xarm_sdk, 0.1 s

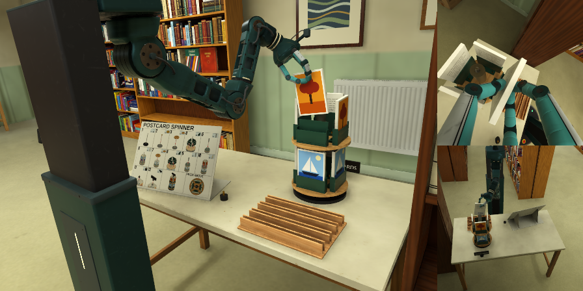R 587 -205 1174, 5 -64 -76, -100 -1 -6, 5, tips 0 -17 153, 7 4 150, -7 4 149. Base. Camera -429 -679 1333, 71 62 -32, 64 -77 -8
arm.set_servo_cartesian([586.6, -205.3, 1173.9, -175.8, -40.1, -92.4])
arm.set_gripper_position(31)
arm.move_thumb(0.0, -17.2, 153.0)
arm.move_index(6.6, 3.8, 150.4)
arm.move_middle(-7.0, 4.0, 149.1)
base.move(0.0, 0.0, 0.0)

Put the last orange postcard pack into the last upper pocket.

arm.set_servo_cartesian([585.5, -206.0, 1168.8, -175.7, -40.1, -92.3])
arm.set_gripper_position(0)
arm.move_thumb(0.0, 0.0, 144.6)
arm.move_index(-7.6, -4.7, 140.7)
arm.move_middle(4.2, -2.5, 142.0)
base.move(-0.1, 0.0, 0.0)
